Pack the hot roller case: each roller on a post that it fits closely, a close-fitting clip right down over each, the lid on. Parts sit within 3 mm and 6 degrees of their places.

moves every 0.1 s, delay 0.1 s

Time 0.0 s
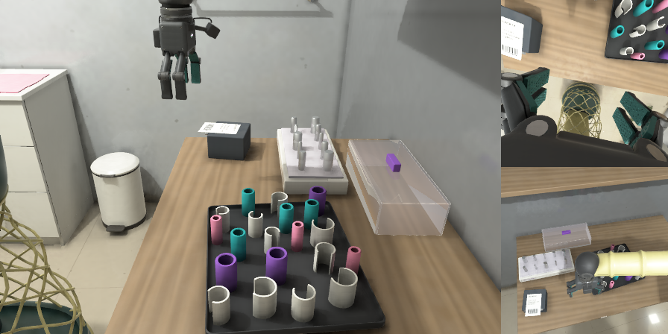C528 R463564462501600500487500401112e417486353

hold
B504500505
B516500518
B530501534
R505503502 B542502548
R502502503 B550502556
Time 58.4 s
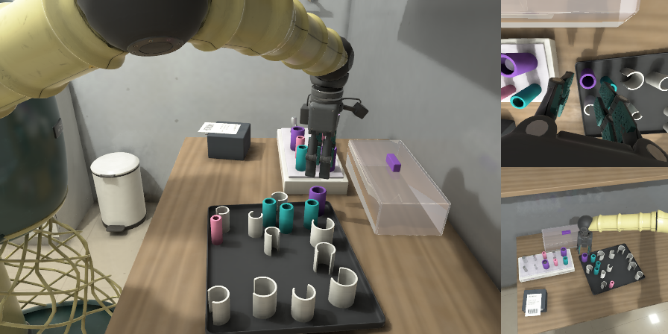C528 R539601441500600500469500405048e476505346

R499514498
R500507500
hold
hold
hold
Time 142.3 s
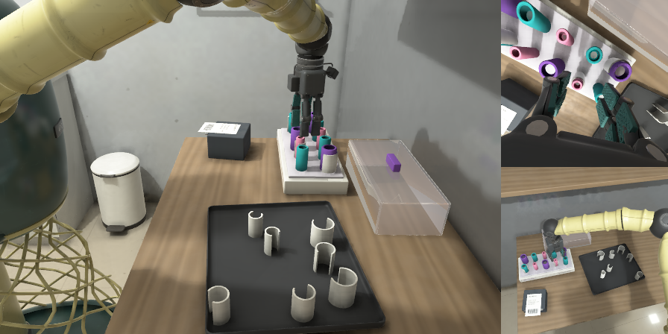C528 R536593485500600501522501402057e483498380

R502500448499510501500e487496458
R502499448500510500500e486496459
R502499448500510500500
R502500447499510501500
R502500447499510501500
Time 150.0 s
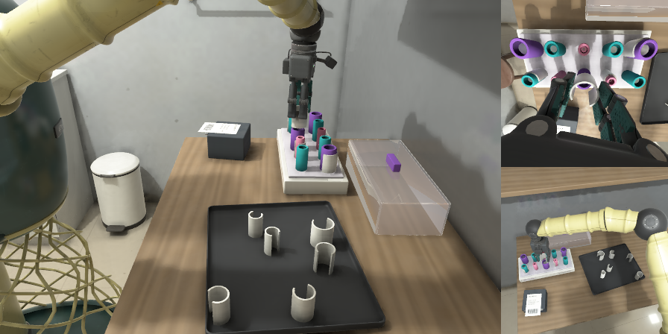C528 R534588503500600500471500404042e483494400

R500501501
hold
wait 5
R500500499
hold
hold
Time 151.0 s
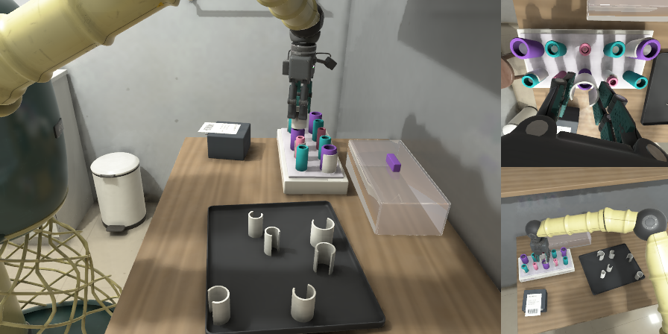C528 R534589503500600500471500404042e483495401

hold
R500501500
R499502499
R499503499
R500504499
R500505500
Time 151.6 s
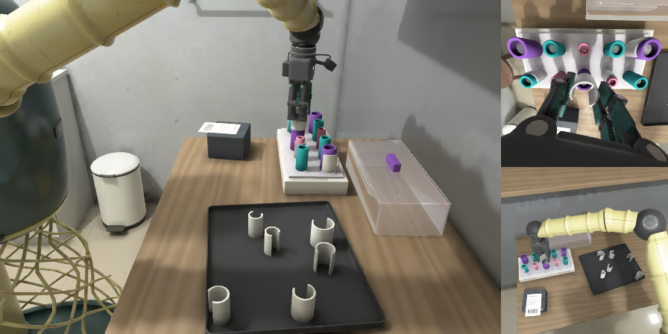C528 R534590503500600500471500404042e483495400

R500506500
R500506500
R500504500
hold
hold
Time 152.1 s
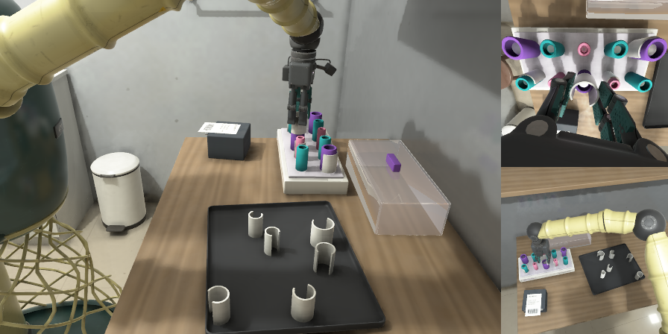C528 R534593503500600500471500404042e484497401

R499509500
R499519500
R500525500
R500526500e505509506
R500521501
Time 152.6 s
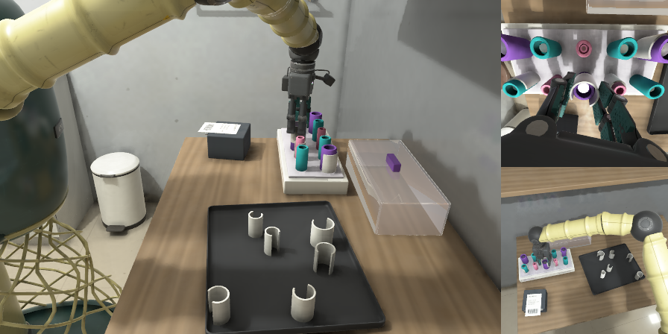C528 R534601503500600500471500404042e486500401

R499515501
R499508500
R500502500500500500514
R500501500500500500509
hold
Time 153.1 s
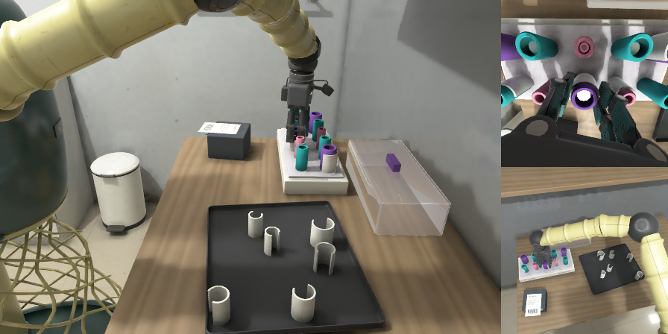C528 R534606503500600500471500404050e487502403

hold
R500498500
R500493500
R500486500
R500479500
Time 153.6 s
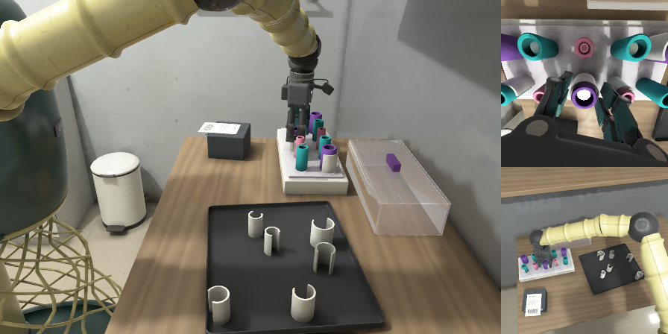C528 R534605503500600500471500404052e487502403

R499476498
R496476486500501500500
R493480472500502500491
R491488459500505500500e489482464
R489495452500508500500
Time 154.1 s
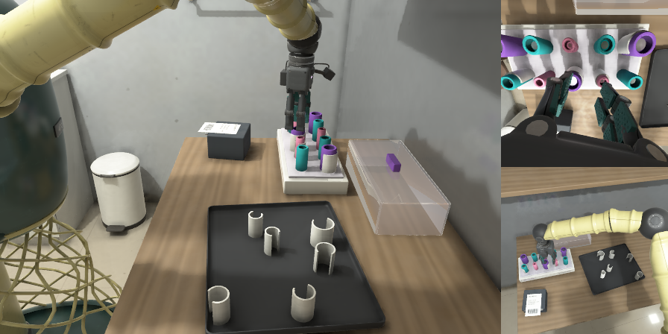C528 R532593495500600500469500405046e483496395

R488499450499508501500
R488500449499508501500
R488499449500509501500
R488499449500509500500e482490457
R488499449499509500500e480490459
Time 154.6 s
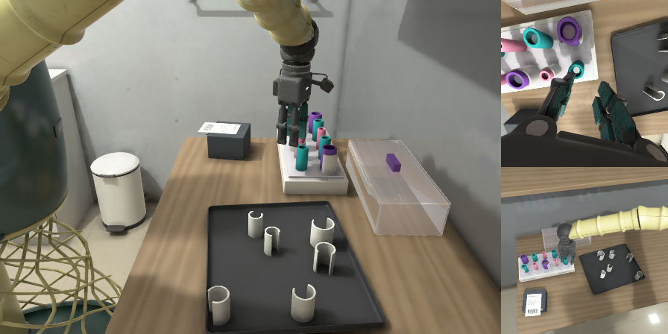C528 R526593470500600501456501410043e476489371

R488500449499509501500e480493459
R488500449499509501500
R488500449499509501500
R488499449499508500500
R488499449499508500500
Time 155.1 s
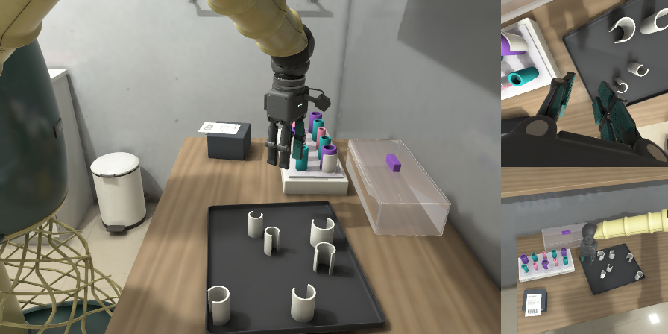C528 R519593439500600500440500420043e465486347

R488500449499509501500
R489503449500509501500
R490512453500509500500e477508464
R491521458499509500500
R494528472499508501500
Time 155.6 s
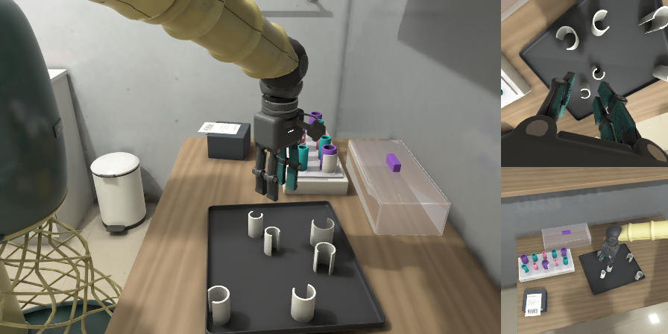C528 R513596412501600501428501431043e451489324

R496531485499506501500
R498525493
R499515498
R499507500
hold
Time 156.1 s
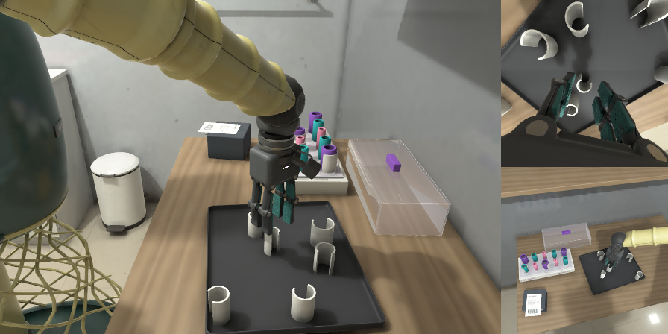C528 R511609406500600500423500436043e450494319

R500501501
hold
R500500500500501500500
hold
hold
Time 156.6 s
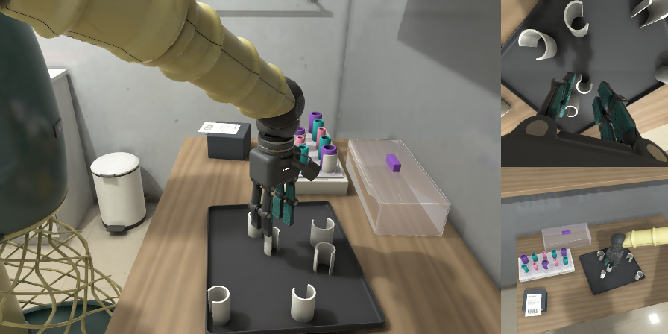C528 R511609406500600500423500437043e451494320

R500510501
R500519501
R500520501
R500515500
R499508500
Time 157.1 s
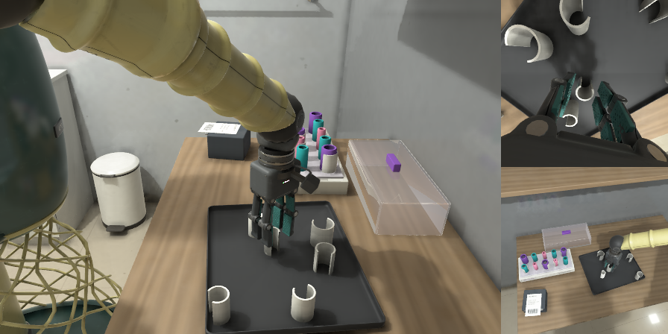C528 R511616406499600500422500437043e454496321

hold
hold
R500499501500500500474
hold
hold
R499500500
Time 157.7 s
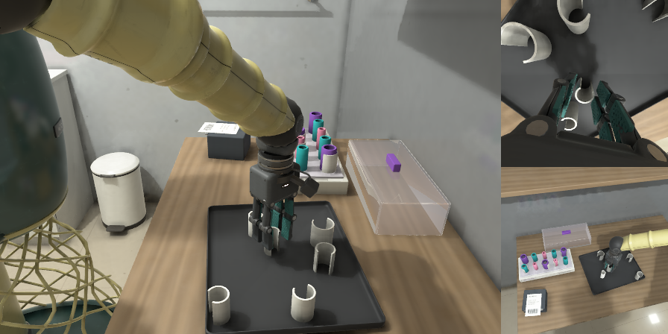C528 R511618406500600500422500437029e454497321

R499498500
R500489500
R500477501
R500463501500499499500
R501453503500498500500
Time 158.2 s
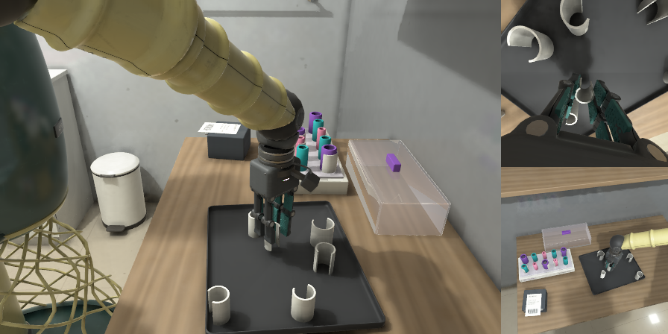C528 R511613406500600500422500437027e452495320

R503451510499498500500
R508456520499497500500
R513467532500497501500
R516478541500497501500e519484536
R519490546500497500500e524487542
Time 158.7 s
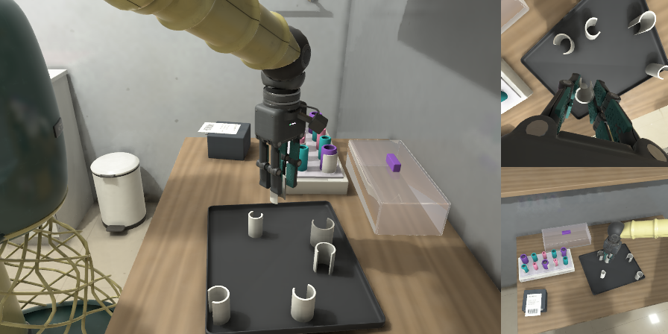C528 R513591412501600500425500434027e449487324

R519496548500497499500
R519500548500497499500
R519500548501497500500
R520501548501497500500
R520501548501497499500
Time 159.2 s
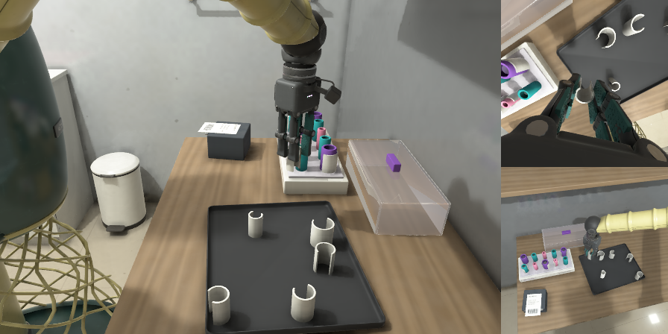C528 R524587439499600499429499429027e463483348

R519501548501497499500e520504543
R519500548501497499500e519505544
R519500549501497499500e518507544
R519501548500497499500e517510544
R519501548500497500500e516512545
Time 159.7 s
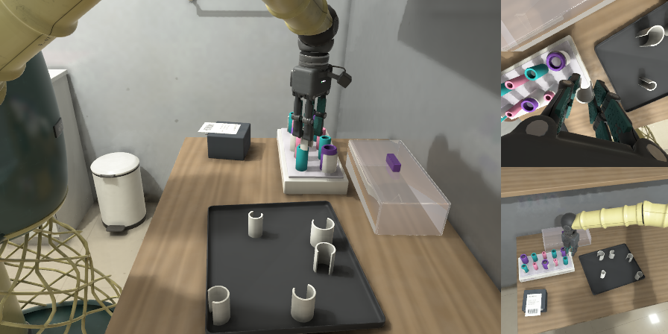C528 R534587463500600500433499426027e475486372

R520501548501497500500e515513545
R520501548501497499500
R519501546500497499500
R517501541500497499500
R514503534501498499500
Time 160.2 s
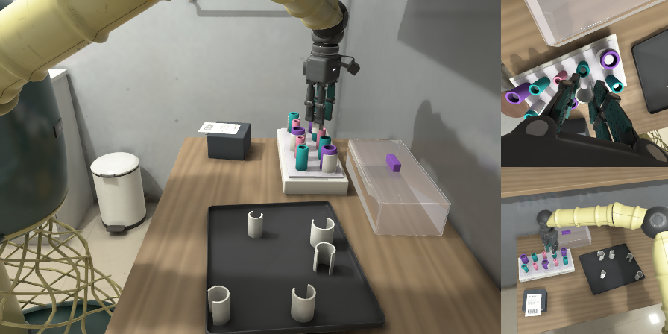C528 R545587489499600500437499422027e482494397

R509504523501499499500
R505504512
R503503505
R501502501
hold
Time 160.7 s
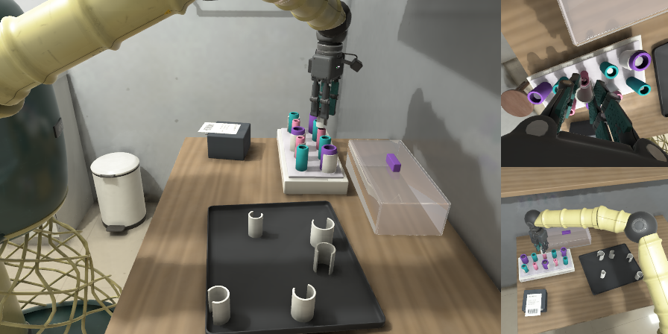C528 R550589503500600500440500420027e485499408

hold
hold
R500500500
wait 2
R500500500
R500501500
R500503500
R500504500
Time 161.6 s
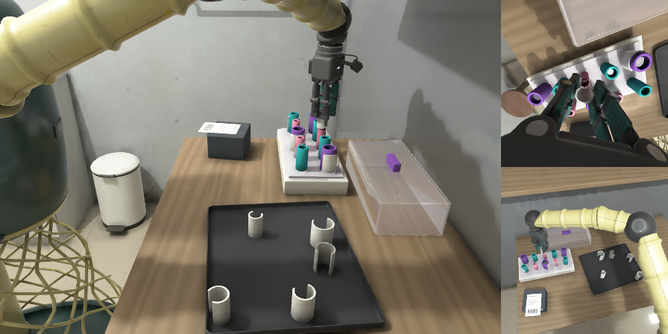C528 R550589503500600500440500420027e485499407

R500505500
R499505500
R499506501
R500504501
hold
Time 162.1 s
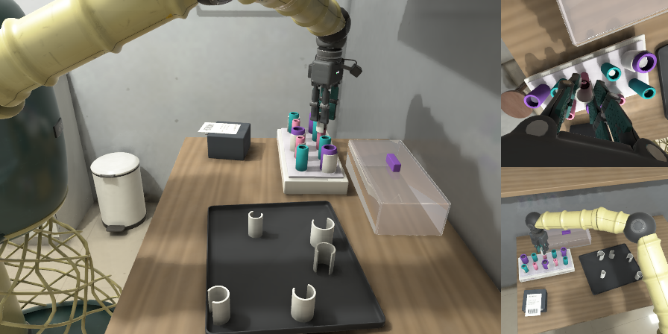C528 R550592503500600500440500420027e486500408

hold
R499509500e500501502
R500519500
R500525500
R500525500
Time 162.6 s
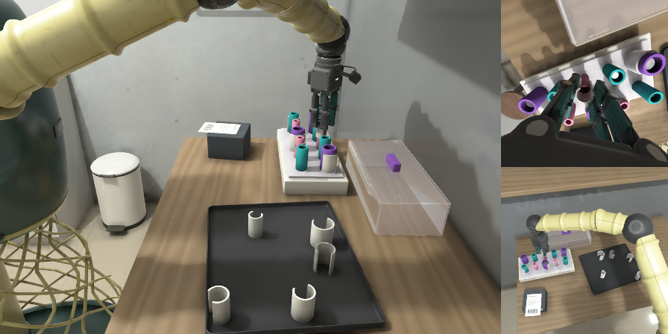C528 R550598503500600500440500420027e486502408

R499521500
R499515500
R500508500
R500502500500500500515
R500501500500500500509
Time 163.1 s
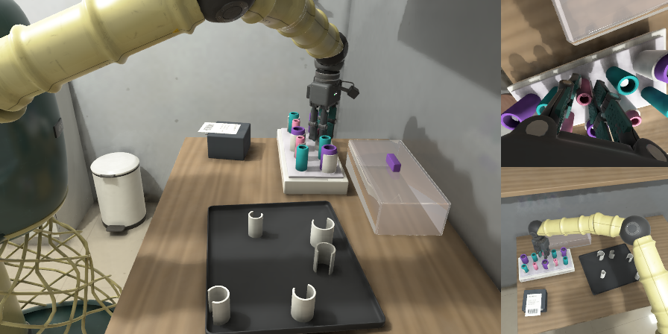C528 R550606503500600500440500420027e488507409

hold
hold
R500498500
R500493500
R500486500
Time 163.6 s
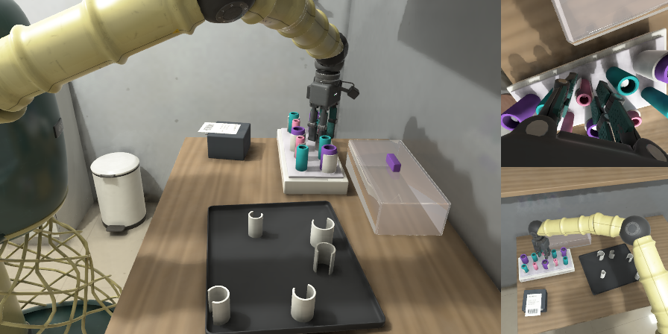C528 R550606503500600500440500420036e488507409

R500480500
R499477498e494486497
R497477485
R494479470500502500513
R491488457500504500500
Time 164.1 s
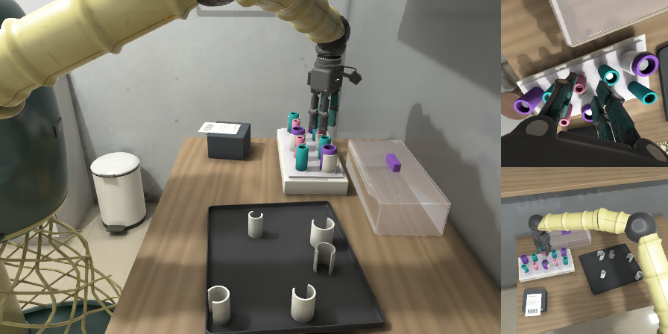C528 R550596501500600500440500420036e486501406

R490495450500505500500
R489499448500506500500e489485454
R489499447500506500500e487485456
R488499446499506501500e486488456
R489499447499506501500e486491456
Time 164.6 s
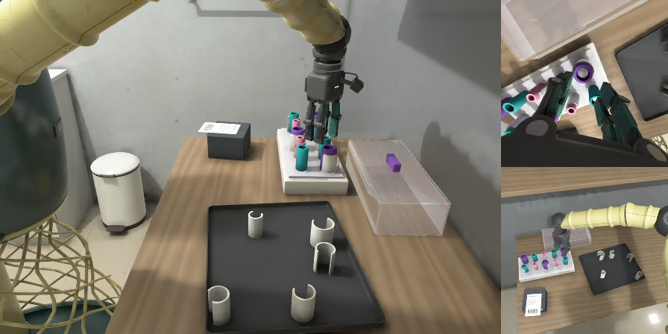C528 R544593471501600500432501427049e480492382

R489500447500506501500e484493456
R489500447500507501500
R489499447499506501500
R489499447499506500500
R489500448499506500500
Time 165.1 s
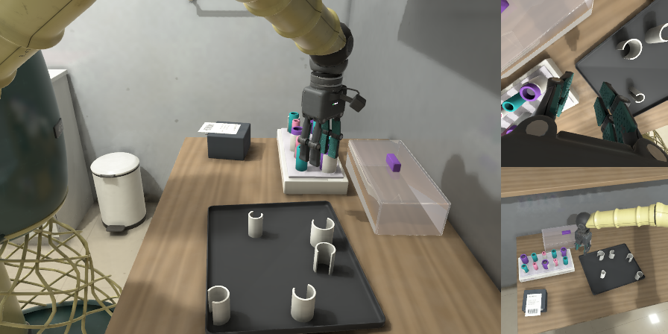C528 R538593445500600500424500435049e471488357

R489499448499506501500e478498460
R490499447499506501500e477499461
R489499447500506500500e475501460
R489499447500506500500
R490499447499506500500
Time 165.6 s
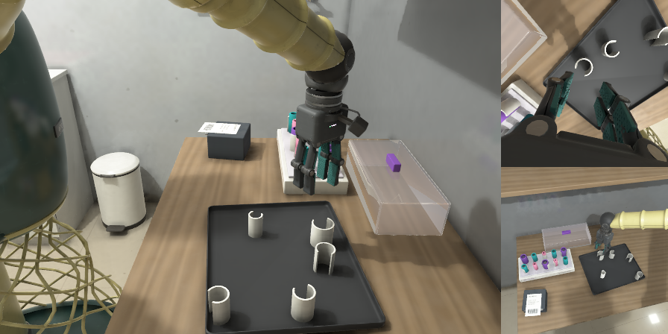C528 R532593416500600501417501444049e458488334

R490500448499506501500
R490500448499506501500
R489500447499506500500
R489501447499507500500
R490510450499507500500
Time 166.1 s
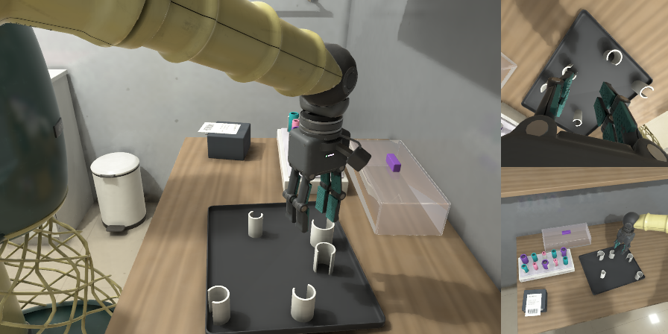C528 R525593384501600501411501455049e442493312

R491520455499506501500e479516475
R494529468499505501500
R497532482499504500500
R499526493499503500500
R500516498
